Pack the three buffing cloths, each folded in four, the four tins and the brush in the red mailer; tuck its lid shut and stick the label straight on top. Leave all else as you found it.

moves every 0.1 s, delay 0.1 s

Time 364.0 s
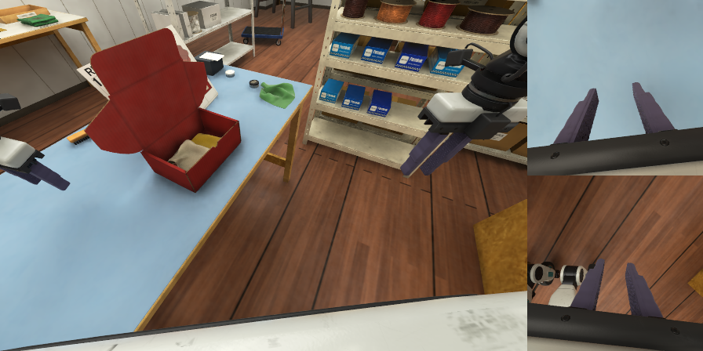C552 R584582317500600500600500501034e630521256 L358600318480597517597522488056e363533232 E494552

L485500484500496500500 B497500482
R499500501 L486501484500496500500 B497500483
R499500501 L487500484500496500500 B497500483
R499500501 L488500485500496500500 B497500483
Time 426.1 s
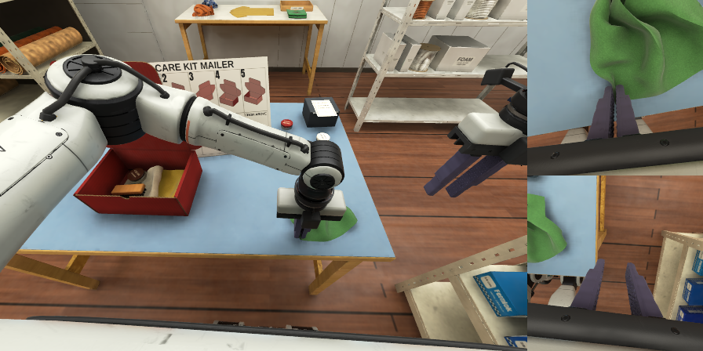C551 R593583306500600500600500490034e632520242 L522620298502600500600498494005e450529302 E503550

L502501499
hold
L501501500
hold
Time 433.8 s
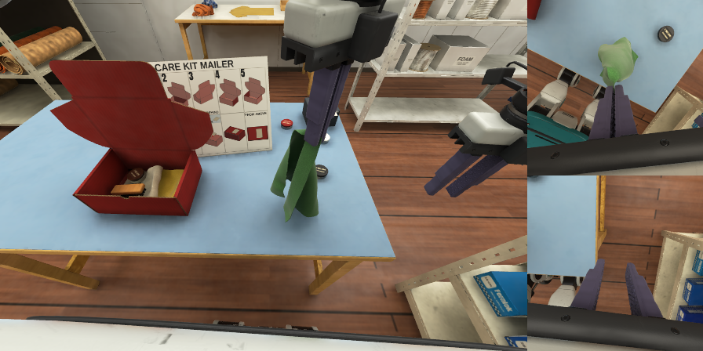C551 R593583306500600500600500490034e631519242 L519550309500600500577500564003e447493291 E503550

L500495502501482500500
L500495503501482500500
L500495503500482500500
L500495502500483500500
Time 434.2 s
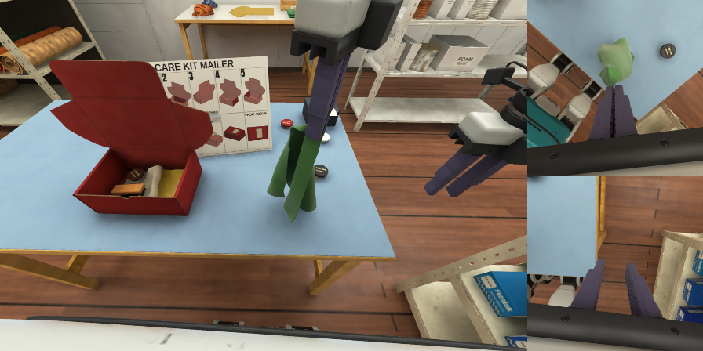C551 R593583306500600500600500490034e631519242 L519548310500600500556500583003e447491290 E503550

L500495501500484500500e501493495
L500496502500485500500e501493495
L500496502500486500500
L500496502500487500500
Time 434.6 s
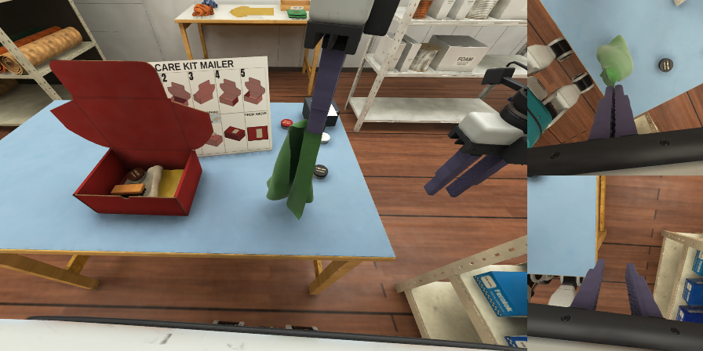C551 R593583306500600500600500490034e631519242 L519546311500600500534500594003e448488288 E503550

L500497501500489500500
L500498501500491500500
L500499501500495500500
hold
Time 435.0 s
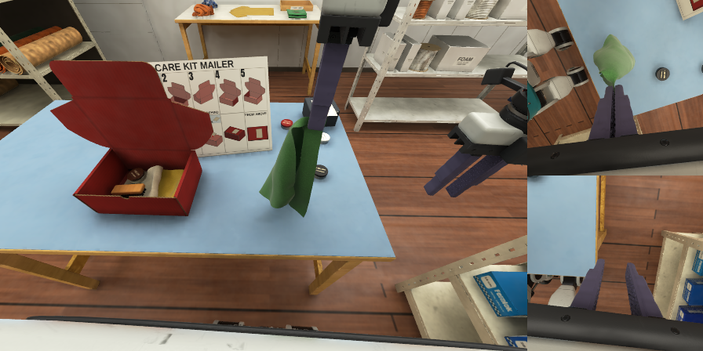C551 R593583306500600500600500490034e631519242 L519545312500600500519500598003e448488288 E503550

hold
hold
hold
hold
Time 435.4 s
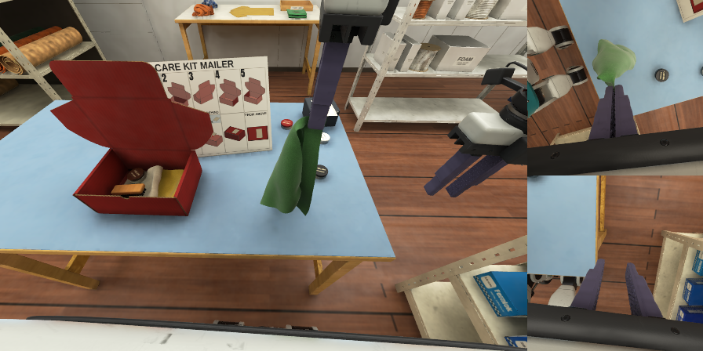C551 R593583306500600500600500490034e631519242 L519545312500600500519500598003e448488288 E503550

hold
hold
hold
L500499500500499500500
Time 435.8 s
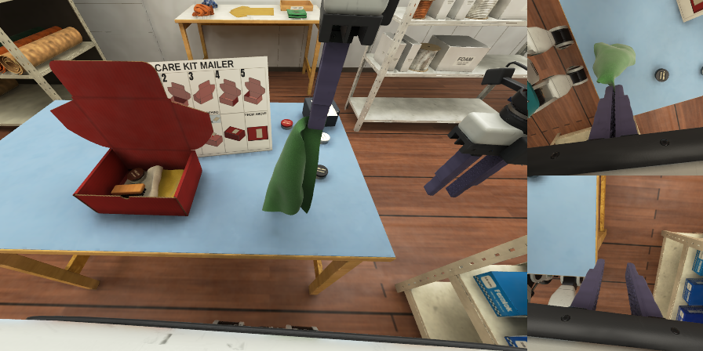C551 R593583306500600500600500490034e631519242 L519545312500600500519500598003e448488288 E503550

hold
hold
hold
hold
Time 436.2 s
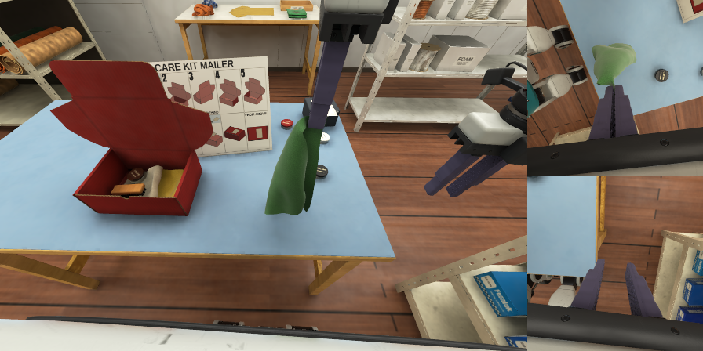C551 R593583306500600500600500490034e631519242 L519544312500600500518500598003e448488287 E503550

hold
hold
R496500500499503501500 L499500501
R491500501499506503500 L498501502500499500500
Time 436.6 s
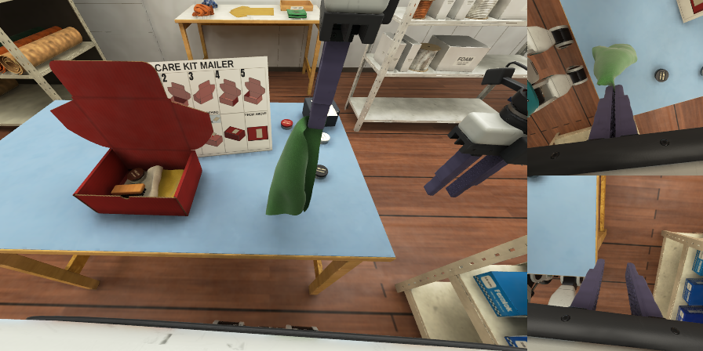C551 R592583306499600500599501488034e631519242 L519544312500600500519500598003e448488288 E503550

R489500501499508504500 L497501503500498500500
R487500501498509505500 L497500503500498500500
R486500501498510505500 L497500503500498500500
R485500501498511505500 L497500504500498500500
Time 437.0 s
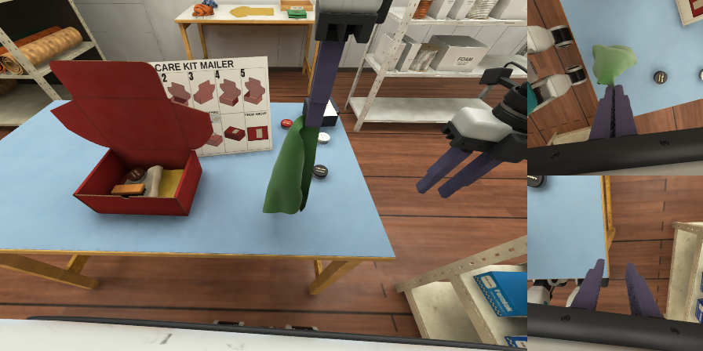C551 R586583307492600498597507475034e631518244 L517545313500600500516500599003e447488288 E503550

R485500501498511505500 L497500504500498500500
R484500501497512506500 L496500504500498500500
R482500502497512507500 L496500505500497500500
R482500502498513507500 L496500505500497500500
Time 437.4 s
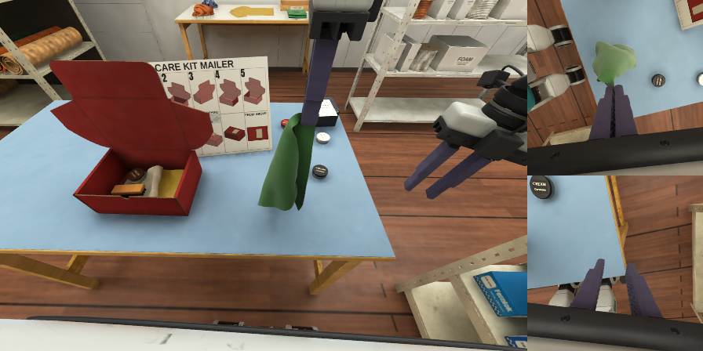C551 R579583307483598496590513458034e630518246 L516545315500600500513500599003e446488288 E503550

R481500502498514506500 L495501505500497500500
R480500501497514507500 L495501505500497500500
R480499502497514507500 L495500505500498500500
R480499503497515508500 L496500505500498500500
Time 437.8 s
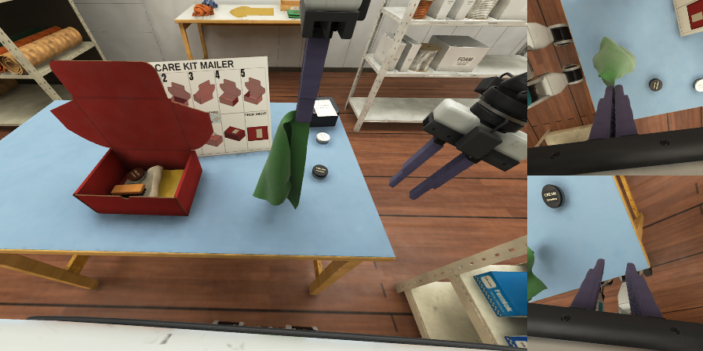C551 R571583308473596496577519439034e630519247 L514545317500600500509500600003e445488289 E503550

R479499503497515508500 L496500505500497500500
R479500503497515508500e500500500 L495500505500497500500
R478500503497515508500e500498499 L495500506500497500500
R478499503497516508497 L495500506501497500500
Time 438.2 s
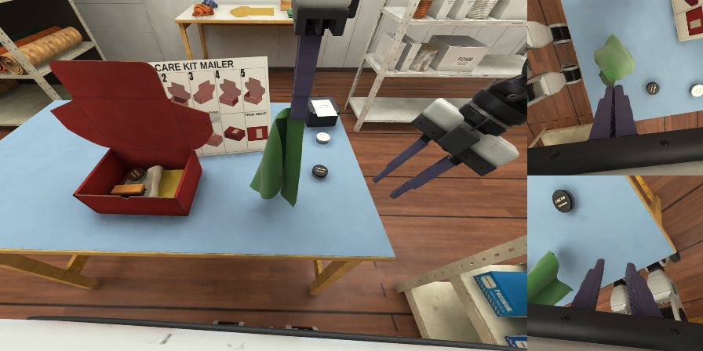C551 R561583309461592500558524422034e629519247 L512545319500600500505500600003e444489289 E503550

R478499503497516508500 L495500506501497500500
R479499504497516508500 L495500505500497500500
R479499504497516508500 L495501505500497500500
R479499504497516508500 L495501506500497500500
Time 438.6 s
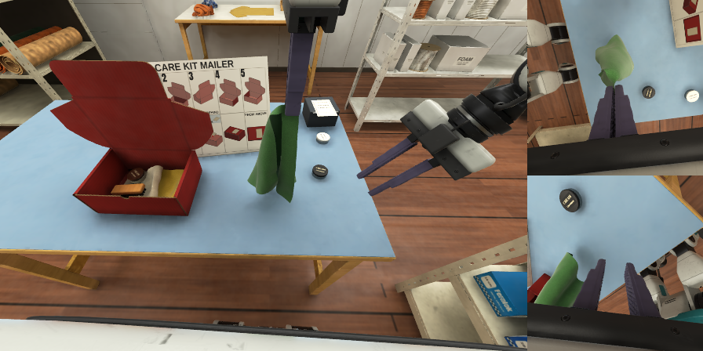C551 R552583311451587506534525409031e630520247 L509545322500600500500500600003e442489289 E503550

R478499503497516508500 L495500506500497500500
R479499504497516508500 L495500506500496500500
R479499504497515508500 L495501505500496500500
R479499504497515508500 L495501505500497500500
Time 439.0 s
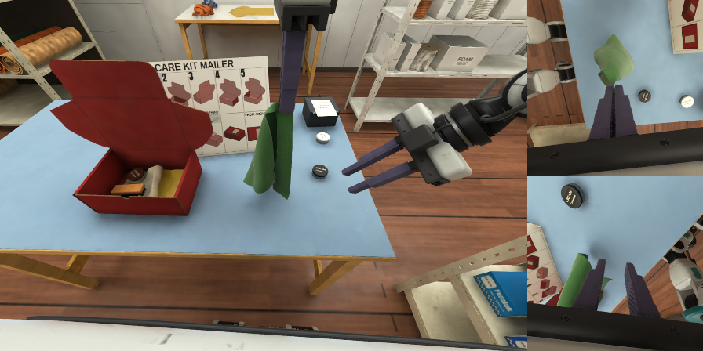C551 R542582312444582514508523403031e630521247 L507545324500600500495500600003e441489290 E503550

R480499504497515507500 L495500505500498500500
R481499504497515507500 L495500505500497500500
R482499504497515507500e499496502 L496500505500497500500e500497499
R482499504498515507500e498494503 L496500505500497500500
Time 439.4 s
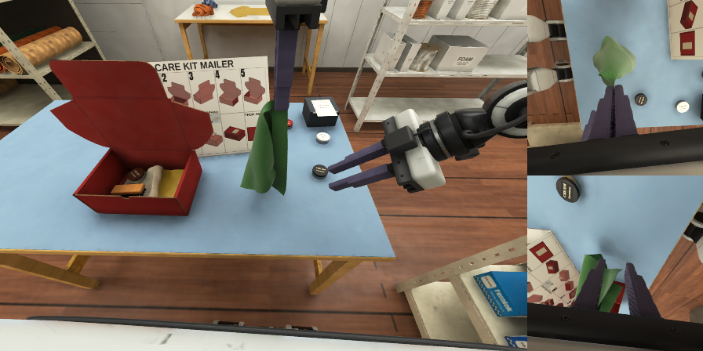C551 R534582314440576524484517403031e629520248 L505545326500600500491500600003e440489290 E503550

R483499504498514507500 L496500505
R484499503497513507500 L495501505500498500500
R485499503497513506500 L496501505500497500500
R485499503498512506500 L496500504500497500500
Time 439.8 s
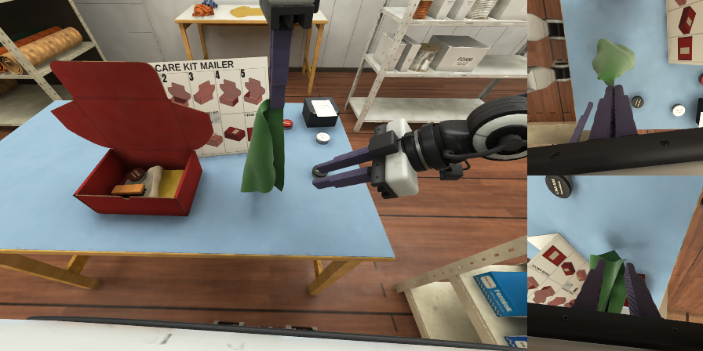C551 R527582316439572534463511408031e628518251 L503546329500600500487500599003e440490290 E503550

R486500503498511506500 L496500504500498501500
R487500503498511506500 L496500504500498500500
R488500503498510505500 L497500503500498500500
R488499502498510504500e495498510 L497500503500498500500
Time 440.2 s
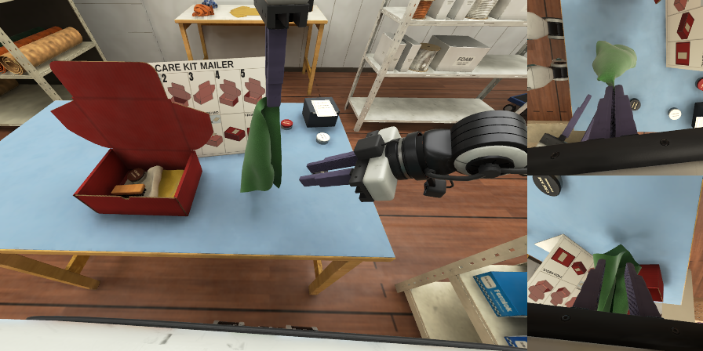C551 R521582317439568541448505415031e626517255 L502546330500600500484500599003e439490290 E503550

R490499502498509504500e495499509 L498500503500498500500
R492499502498507504500e495502508 L498500503
R495500502499504503500
R498500501
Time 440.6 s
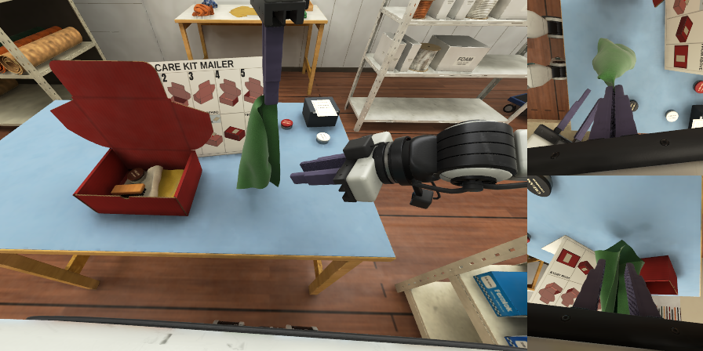C551 R517581318440566546439500421031e624517258 L501546331500600500483500598003e439490290 E503550

hold
hold
hold
hold
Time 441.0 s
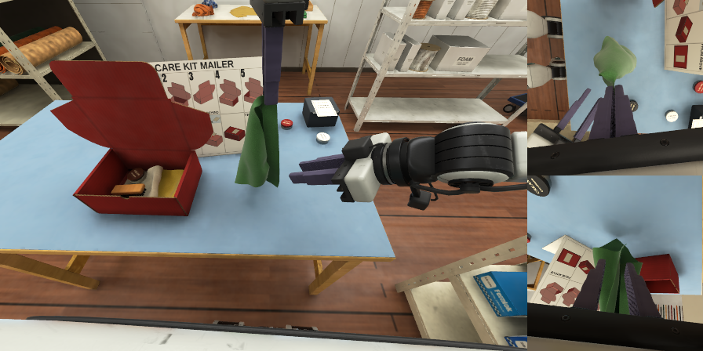C551 R517581318440565546439500421031e624518258 L501546331500600500483500598003e439490290 E503550

hold
hold
hold
hold
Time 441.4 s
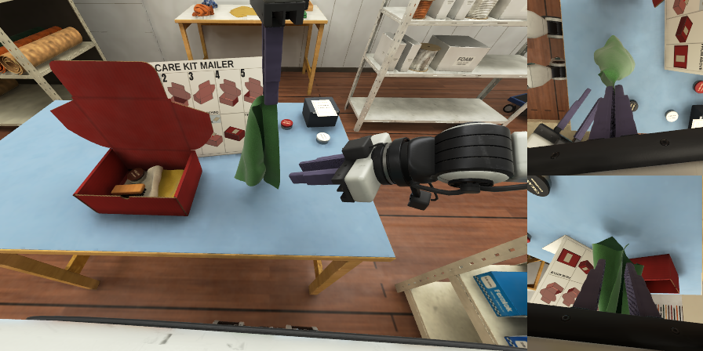C551 R517581318440565546439500421031e624518258 L501546331500600500483500598003e439490290 E503550

hold
hold
hold
hold
